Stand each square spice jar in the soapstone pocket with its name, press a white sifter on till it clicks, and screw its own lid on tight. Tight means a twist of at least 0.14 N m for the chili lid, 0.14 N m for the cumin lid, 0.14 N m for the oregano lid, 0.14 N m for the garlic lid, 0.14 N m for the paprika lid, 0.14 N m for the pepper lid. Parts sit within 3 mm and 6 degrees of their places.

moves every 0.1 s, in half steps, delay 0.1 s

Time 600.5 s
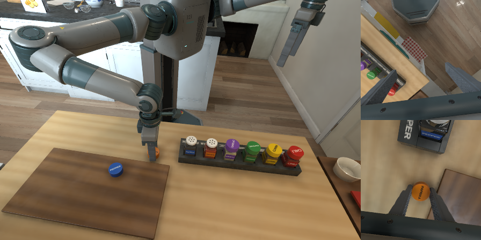C543 R480647362500600500499500400046e401555384 L605572421500600500566500575128e635517500

R516416502498450500500
R534400501500416500500
R556394498500386500500
R578400496500366502500
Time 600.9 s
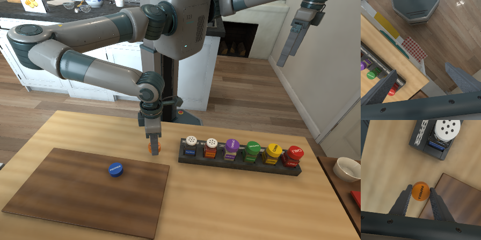C543 R482636362501600500521499402046e401554384 L605572421500600500566500575128e635517500

R598412495500356502500
R612428495500352502500
R624442494500350502500e624532424
R630456494500350500500
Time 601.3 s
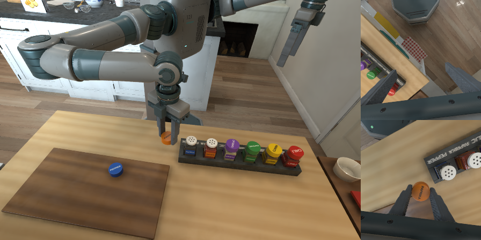C543 R496621361500600500583500444046e413558375 L605572421500600500566500575128e635517500

R634464494500350500500
R634472494500350500500
R634476494498350500500
R624482494498350498500e631512464
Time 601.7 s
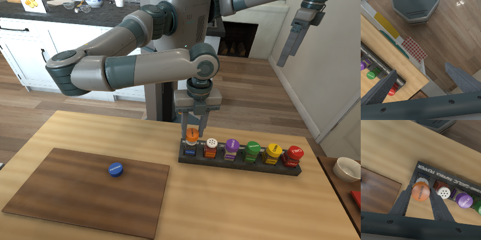C543 R517615359500600501597500523046e434563364 L605572421500600500566500575128e635517500

R610488495498352498500e613510475
R588494497498368498500e592506483
R566502500498394498500e568508490
R542506501498428500500e544504493
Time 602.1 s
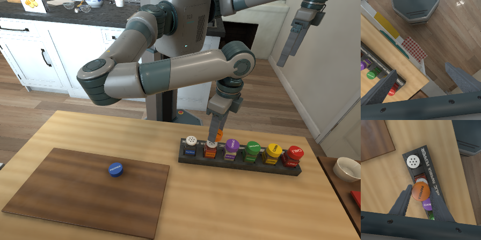C543 R536613358500600501550500586046e453565359 L605572421500600500566500575128e635516500

R522506501500460500500e524506497
hold
hold
hold
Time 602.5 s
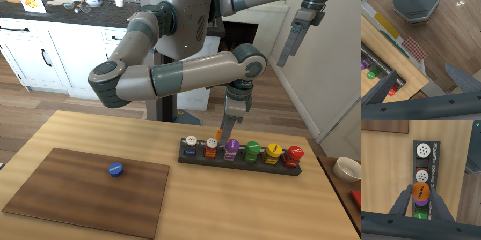C543 R541615357500600500521500598046e458565359 L605572421500600500566500575128e635516500

hold
hold
R488500504500498500500
R476502507500496500500
R464508509500494500500
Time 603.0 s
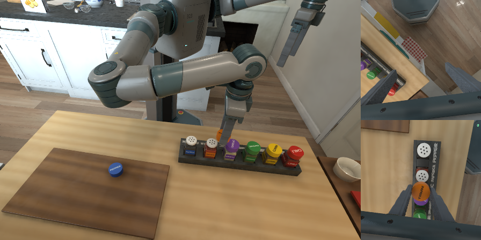C543 R541615357500600500520500598046e458565359 L605572421500600500566500575128e635516500

R460514511500494500500
R466518509500494500500
R474522509
R486522506
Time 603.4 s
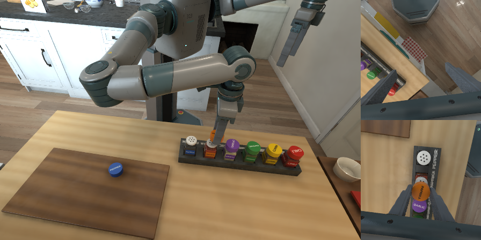C543 R535617359500600500517500599046e452566360 L605572421500600500566500575128e635516500

R494520504
R498516502
R498516502
R498516502
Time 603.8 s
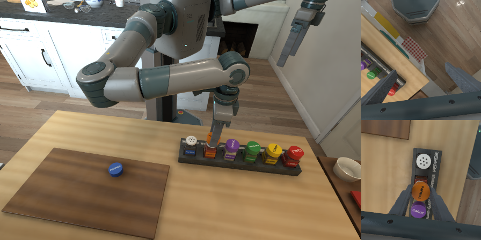C543 R534621359500600500516500599046e450567360 L605572421500600500566500575128e635516500

R498518502
R500518502
R500518502
R500512502
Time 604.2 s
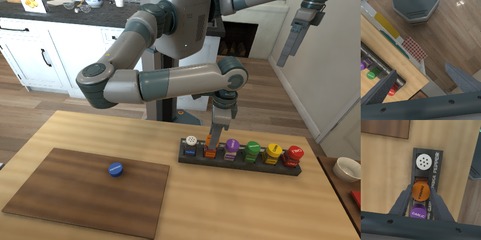C543 R534624359500600500516500599046e450568360 L605572421500600500566500575128e635516500

R500506504498504500500
R500502504498528500500
R500502502500560500500
R500502502500598500500
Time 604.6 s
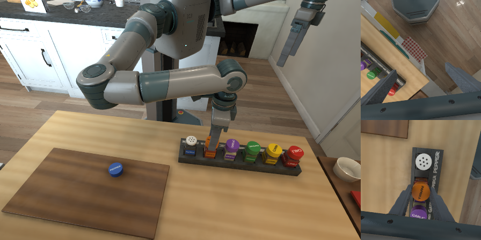C543 R534625359500600500520500598046e449569361 L605572421500600500566500575128e635516500

R500502502500624498500
R500502502500640500500
R500502502500648500500e502500498
R500502502500652500500
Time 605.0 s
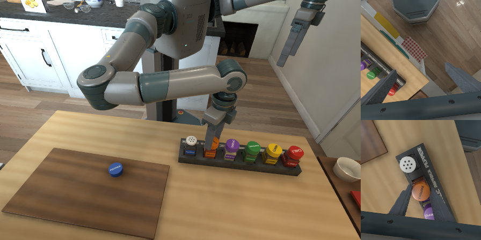C543 R534625359500600500571500570046e450570361 L605572421500600500566500575128e635516500

R500502502500652500500
R500502502500652500500
R500502502500652500500
R498502502498654500500
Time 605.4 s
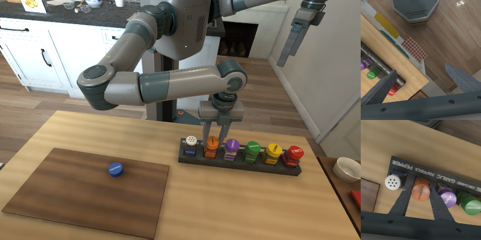C543 R534626359500600500600500495046e450570360 L605572421500600500566500575128e635517500

R498500502498654500500
R498500502500654500500
R498500502500652500500
R500500502500652500500
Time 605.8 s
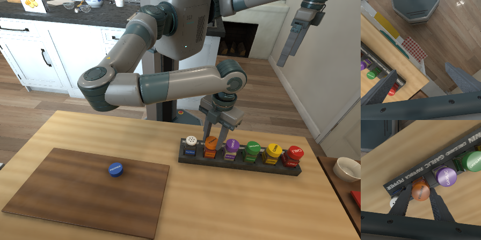C543 R534626359500600500563500422046e450571361 L605572421500600500566500575128e635517500

R500500502500652500500e504502500
R498500502500652500500
R498500504500652500500
R498500504500652500500
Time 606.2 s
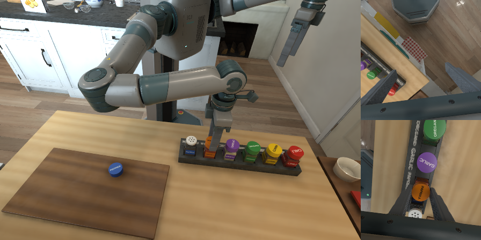C543 R534626359500600500484500401046e450571361 L605572421500600500566500575128e635517500

R498500504500652500500
R500500504500650500500
R500500504502650500500
R500500504502650500500e508506500
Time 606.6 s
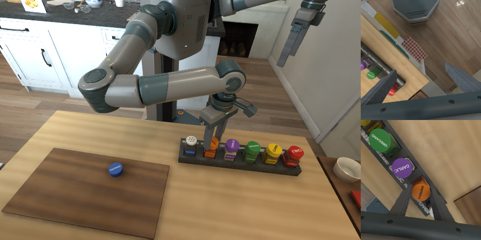C543 R534626359501600500416500446046e449572361 L605572421500600500566500575128e635517500

R500500504502652500500
R500500504500652500500
R500500504500652500500
R500500504500650500500
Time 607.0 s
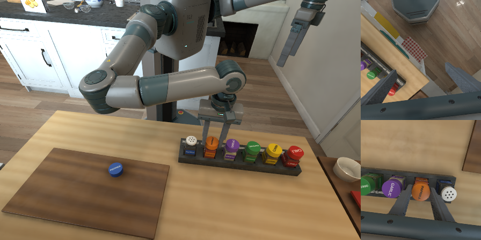C543 R534626359500600500404500526046e450573361 L605572421500600500566500575128e635517500

R500500504502636500500e506504500
R500500504502618500500
R502500504500582500500
R502498504500548500500
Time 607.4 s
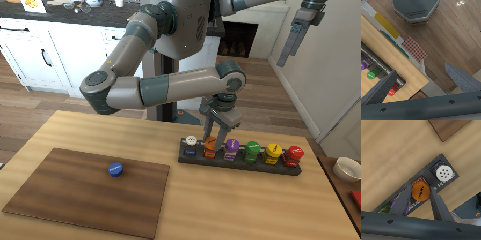C543 R533626359500600500449500586046e450574361 L605572421500600500566500575128e635516500

hold
hold
hold
hold
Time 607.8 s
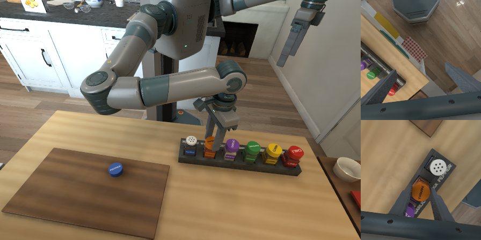C543 R533626359500600500468500595046e450574361 L605572421500600500566500575128e635516500

R500498504500500498511
hold
R500498502500498500500
R500496502500476500500
